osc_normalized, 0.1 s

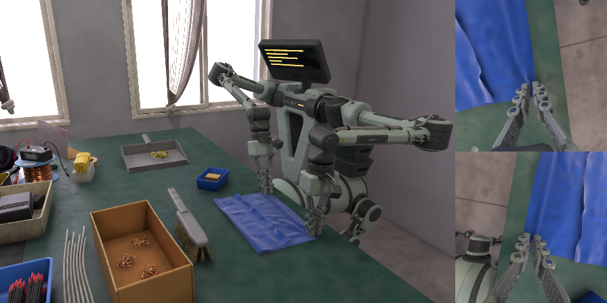R 407 273 782, 2 31 -95, 100 -4 1, 7. L 416 528 780, 0 0 -100, -100 2 0, 8. Camera 928 1109 1244, -39 -86 -32, -91 41 0

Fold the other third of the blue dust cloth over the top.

[-0.001, 0.003, 0.000, 0.002, 0.006, -0.001, 0.93, 0.000, -0.002, -0.001, 0.001, -0.003, 0.000, 0.92]
